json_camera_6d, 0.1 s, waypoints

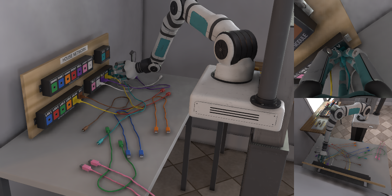R -182 -134 1834, -89 17 43, 31 91 28, 11, tips 0 -13 144, 12 -4 145, 9 10 144, -9 10 145, -12 -4 145. Base. Camera 707, 3 -91 -41
{"arm": {"position": [-0.182, -0.134, 1.834], "rotation": [0.340, -0.382, 0.859, 0.310, 0.908, 0.281], "gripper": 0.011, "thumb": [0.000, -0.013, 0.144], "index": [0.012, -0.004, 0.145], "middle": [0.009, 0.010, 0.144], "ring": [-0.009, 0.010, 0.145], "little": [-0.012, -0.004, 0.145]}, "base": [0.000, 0.000, 0.000]}

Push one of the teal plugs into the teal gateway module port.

{"arm": {"position": [-0.176, -0.131, 1.833], "rotation": [0.333, -0.383, 0.861, 0.318, 0.906, 0.280], "gripper": 0.033, "thumb": [0.000, -0.025, 0.147], "index": [0.024, -0.008, 0.147], "middle": [0.015, 0.021, 0.147], "ring": [-0.015, 0.021, 0.147], "little": [-0.025, -0.008, 0.147]}, "base": [0.000, 0.000, 0.000]}
